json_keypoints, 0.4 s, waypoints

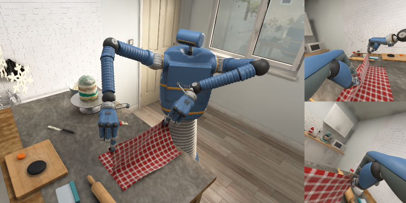R 885 -475 208, 54 10 -84, 82 17 55, 0, tips 26 62 199, 30 86 201, 11 72 101, -19 69 90. L 614 -177 204, 15 -52 -84, -95 15 -27, 0, tips 27 -61 199, 32 -85 201, 11 -72 101, -19 -69 90. Camera 1649 -243 960, -86 -3 -50, -6 100 5
{"right": {"points": [820.4, -486.2, 308.7, 876.7, -476.4, 202.6, 893.1, -473.0, 213.5], "thumb": [26.2, 61.8, 199.4], "index": [30.4, 85.9, 201.0], "middle": [11.1, 72.2, 101.1], "ring": [-18.5, 69.3, 90.0]}, "left": {"points": [595.3, -115.1, 305.7, 604.2, -175.4, 201.8, 623.2, -178.4, 207.1], "thumb": [26.7, -60.6, 199.3], "index": [31.9, -85.0, 201.0], "middle": [11.0, -72.4, 101.1], "ring": [-18.5, -68.9, 89.9]}}

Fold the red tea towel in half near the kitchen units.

{"right": {"points": [770.7, -543.5, 230.0, 822.0, -531.0, 121.7, 838.6, -526.8, 132.0], "thumb": [28.6, 91.3, 188.3], "index": [34.9, 58.9, 190.4], "middle": [11.2, 71.9, 101.4], "ring": [-18.5, 68.4, 90.3]}, "left": {"points": [548.4, -158.1, 223.1, 551.2, -225.9, 123.6, 570.2, -229.6, 128.7], "thumb": [29.2, -89.0, 189.2], "index": [35.1, -58.5, 191.2], "middle": [11.0, -72.1, 101.4], "ring": [-18.5, -68.2, 90.1]}}
